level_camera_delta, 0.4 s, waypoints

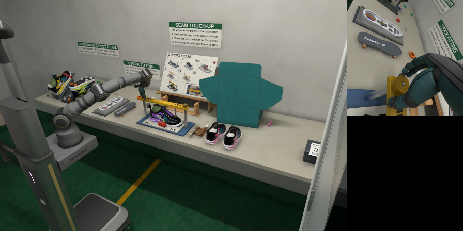R -261 739 1639, 0 100 1, -39 -1 92, 56, tips 12 5 104, 18 73 105, 3 73 105. Base. Camera 922, -3 48 87, 100 7 0

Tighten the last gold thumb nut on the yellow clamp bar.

R500500500500500500491t500506500i500495500m500495500 B500500500
